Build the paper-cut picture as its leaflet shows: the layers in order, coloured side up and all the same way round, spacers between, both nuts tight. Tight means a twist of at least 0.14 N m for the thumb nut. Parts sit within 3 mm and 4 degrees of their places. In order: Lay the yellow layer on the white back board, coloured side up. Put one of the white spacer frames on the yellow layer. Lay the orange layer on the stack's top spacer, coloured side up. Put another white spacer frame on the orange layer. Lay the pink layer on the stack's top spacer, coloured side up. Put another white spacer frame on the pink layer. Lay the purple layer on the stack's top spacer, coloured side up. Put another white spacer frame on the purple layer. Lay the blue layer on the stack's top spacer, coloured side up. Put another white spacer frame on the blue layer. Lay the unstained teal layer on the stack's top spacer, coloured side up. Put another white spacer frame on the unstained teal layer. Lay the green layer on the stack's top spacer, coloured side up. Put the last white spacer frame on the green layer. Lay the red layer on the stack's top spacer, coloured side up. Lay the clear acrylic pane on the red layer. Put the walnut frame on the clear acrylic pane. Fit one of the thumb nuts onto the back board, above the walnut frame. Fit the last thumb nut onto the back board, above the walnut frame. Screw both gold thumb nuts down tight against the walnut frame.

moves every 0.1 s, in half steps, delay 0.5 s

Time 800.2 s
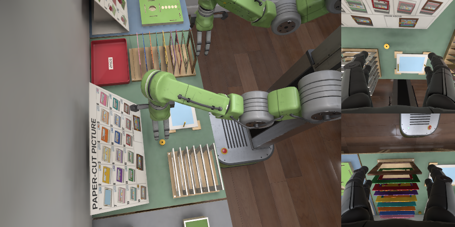C570 R542689406500600500513500401126t518426647i518574647m482574647r482426647e615651401 L500689315500600500487500599126t518574647i518426647m482426647r482574647e574649308

hold
hold
Li500497498m500497498r500503498
hold
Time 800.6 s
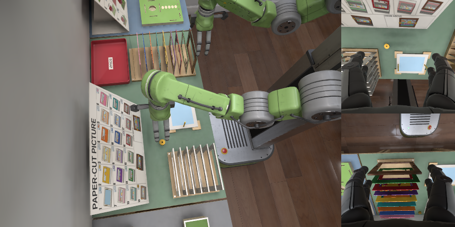C570 R542689406500600500513500401126t518426647i518574647m482574647r482426647e615651401 L500689315500600500487500599126t518585641i518416642m482416642r482584642e574649308

R502500498
R501500494498500500500
R500502488494502501500
R496506482490504502500
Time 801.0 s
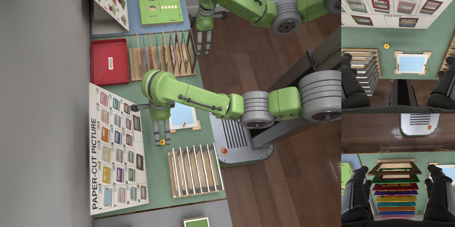C570 R542689406500600500513500401126t518426647i518574647m482574647r482426647e615651401 L500689315500600500487500599126t518600627i518398629m482398629r482602629e574649308

R495510476486506503500
R492510469482506504500
R490510461480508504500
R487510456476510505500
R482510451473512506500e500502500
